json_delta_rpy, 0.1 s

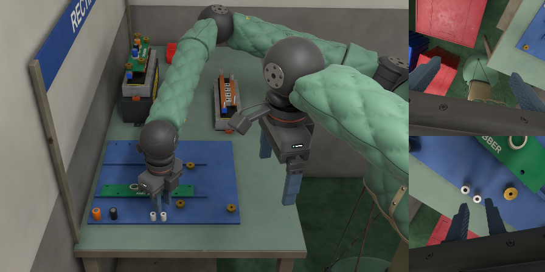R 785 -44 67, 0 1 -100, -76 -65 0, 26. L 606 210 368, 0 0 -100, 0 -100 0, 110. Base. Camera 853 728 876, -17 -77 -61, -98 21 2

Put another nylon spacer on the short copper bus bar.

{"right": {"position": {"x": -0.8, "y": -0.7, "z": -2.5}}}
